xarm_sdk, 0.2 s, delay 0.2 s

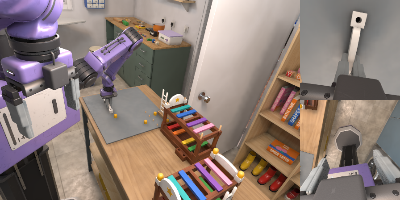R 348 -90 544, 0 0 -100, 0 -100 0, 94. L -61 562 35, 0 1 -100, 57 82 1, 11. Base. Camera 644 -273 793, -37 76 -54, 87 49 10
right.set_servo_cartesian([347.7, -89.8, 544.1, 180.0, 0.0, -0.1])
right.set_gripper_position(850)
left.set_servo_cartesian([-60.6, 562.3, 35.3, 179.7, 0.0, 145.2])
left.set_gripper_position(97)
base.move(0.0, 0.0, 0.0)

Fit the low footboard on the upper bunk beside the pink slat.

right.set_servo_cartesian([347.8, -89.8, 544.1, 180.0, 0.0, -0.1])
left.set_servo_cartesian([-39.7, 560.2, 89.3, 179.7, 0.0, 139.9])
left.set_gripper_position(56)
base.move(-0.1, 0.0, 0.0)
